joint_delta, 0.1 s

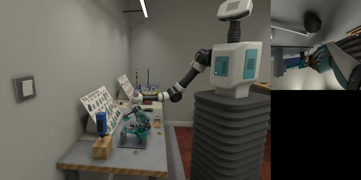R joints 21 26 72 89 -101 134, 474 -201 868, 39 92 5, -58 28 -77, 17, tips 12 30 124, 24 61 125, 7 63 125, -10 41 58, -21 40 52. Torso joints 390. Base. Camera 852 628 1300, -37 -91 -21, -92 38 -2

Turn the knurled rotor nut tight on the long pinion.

R500498501499500502485t506517495i498494498m499492497r499501499l500500500 B500500500
